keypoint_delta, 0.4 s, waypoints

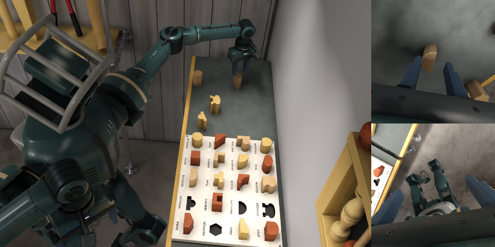R -204 756 361, 0 100 0, -77 0 -63, 110. L 238 1021 1235, 0 100 -1, -93 -1 -37, 39. Base. Camera 1124, 0 74 67, 100 -1 0

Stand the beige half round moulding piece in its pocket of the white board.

R500500500 L502507514501501501500500502 B500500500
